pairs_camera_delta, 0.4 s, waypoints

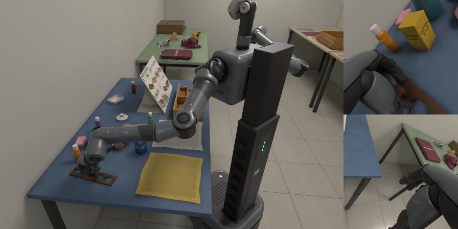R 513 -424 1693, 1 85 52, -63 -40 66, 96, tips 17 -13 122, 29 106 123, 6 107 125, -18 107 121. L -361 264 1041, 0 85 53, 80 32 -52, 40, tips 17 -18 123, 26 -75 124, 6 -75 124, -13 -40 66. Base. Camera 789, -1 -85 -52

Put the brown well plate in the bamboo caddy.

R: position x=+0 y=+0 z=+0 | L: position x=+0 y=+0 z=+0 grip=-12 thumb thumb_x=+0 thumb_y=-7 thumb_z=+0 index index_x=+0 index_y=+6 index_z=+0 middle middle_x=+0 middle_y=+7 middle_z=+0 ring ring_x=+0 ring_y=+0 ring_z=+0 | base forward=+0 left=+0 turn_left=+0.0
